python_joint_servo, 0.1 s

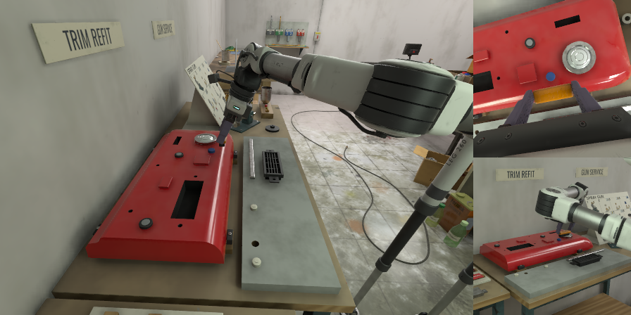R joints -31 102 90 95 100 80 -68, 840 -146 982, 39 3 -92, 5 -100 -1, 70. Torso joints 634. Base. Camera 752 481 1275, 6 -86 -51, -100 -8 3
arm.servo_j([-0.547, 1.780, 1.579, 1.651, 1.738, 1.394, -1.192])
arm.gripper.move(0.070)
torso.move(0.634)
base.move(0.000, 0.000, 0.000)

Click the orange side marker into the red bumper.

arm.servo_j([-0.540, 1.776, 1.584, 1.640, 1.739, 1.393, -1.189])
arm.gripper.move(0.060)
base.move(0.009, -0.003, 0.000)
